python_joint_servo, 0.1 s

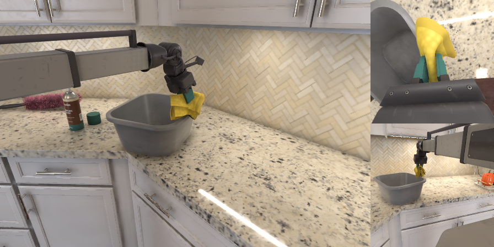R joints -2 177 185 0 -64 0, 893 30 1139, 44 1 -90, 3 -100 0, 19. Torso joints 833. Camera 323 -572 1413, 62 66 -42, 73 -68 0
arm.servo_j([-0.036, 0.177, 0.185, -0.004, -1.111, 0.006])
arm.gripper.move(0.019)
torso.move(0.833)

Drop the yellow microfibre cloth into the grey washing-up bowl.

arm.servo_j([-0.098, 0.176, 0.184, 0.007, -1.119, -0.012])
arm.gripper.move(0.010)
